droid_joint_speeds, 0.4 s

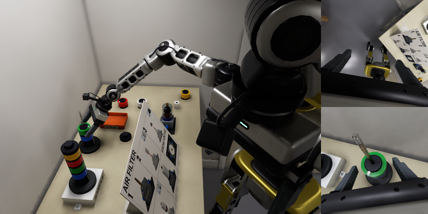R joints 91 84 -124 75 -65 13 -18, 479 -603 913, 70 -8 -71, -12 -99 0, 86. L joints 159 18 -129 73 -28 105 -141, 382 132 1371, 0 0 -100, 0 -100 0, 110. Torso joints 469. Base. Camera 575 255 1655, -38 -68 -62, -86 51 -3

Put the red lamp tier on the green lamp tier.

[0.18, 0.58, 0.20, 0.57, -1.28, 0.37, 1.05, 0.22, -0.01, 0.00, 0.00, -0.01, 0.00, 0.00, 0.00, 0.00, 0.000, 0.000, 0.000, 0.000]
